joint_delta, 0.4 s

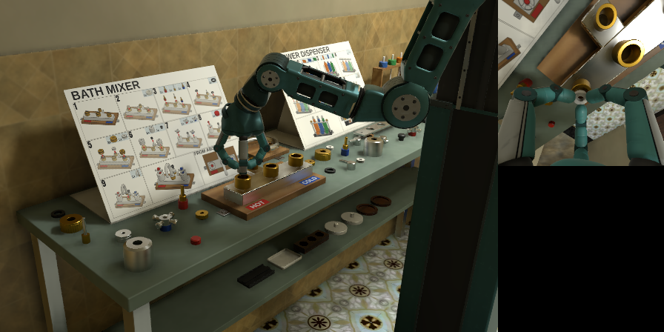R joints 56 10 98 -12 -70 -162, 296 -363 86, -1 0 -100, -28 96 0, 18, tips 0 -18 136, 15 9 136, -14 8 136. Torso joints 785. Base. Camera 1042 366 526, -67 -64 -38, -69 72 1

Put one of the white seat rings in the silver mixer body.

R498496496498507504484t500503498i498497499m502497499 B500500500
